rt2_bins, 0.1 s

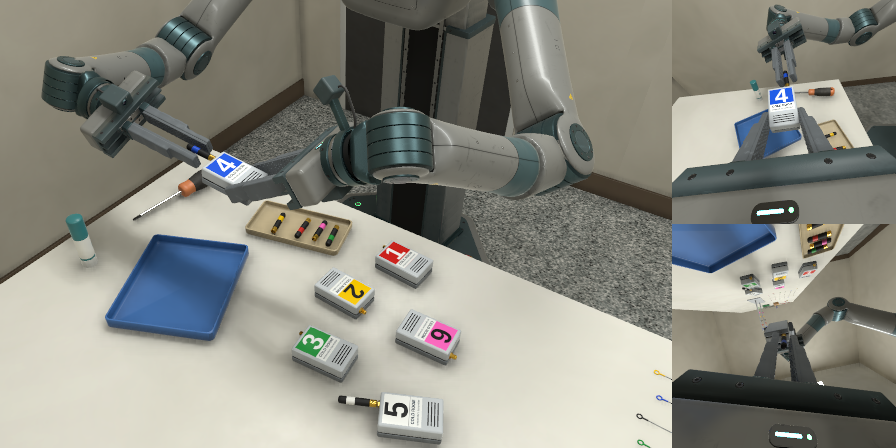R 698 105 200, -17 97 -16, -93 -11 35, 18. L 694 210 192, 15 -84 -51, -99 -17 0, 49. Camera 1135 745 702, -58 -49 -65, -65 76 0

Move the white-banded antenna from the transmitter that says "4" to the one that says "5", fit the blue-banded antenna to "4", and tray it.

0 128 128 128 134 90 134 218 128 128 128 128 128 128 176
